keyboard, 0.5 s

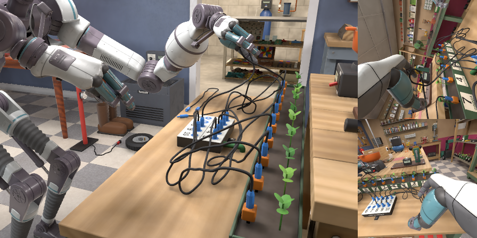R -148 213 662, 39 76 52, 81 -1 -59, 50, tips 21 9 154, 21 106 155, 9 55 93. L 213 159 906, 69 58 -43, 19 43 88, 49, tips 22 -11 153, 22 -106 155, 9 -55 93. Base. Camera 409, 0 37 93, 100 0 0

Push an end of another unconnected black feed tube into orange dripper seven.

R> x1 L> a2 r2 w2 thumb 0 1 1
